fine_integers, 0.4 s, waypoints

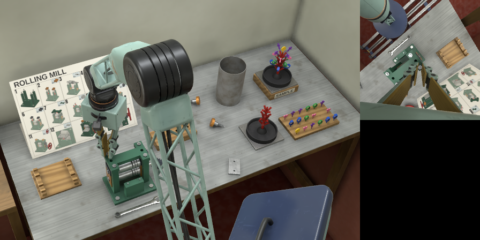R 31 -627 181, 0 0 -100, 67 -74 0, 12. Base. Camera 411 469 1611, -34 -58 -74, -88 47 4
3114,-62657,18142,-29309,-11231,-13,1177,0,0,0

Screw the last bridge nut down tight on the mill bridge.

3135,-62696,18140,-30928,-5582,-26,716,15,-8,2
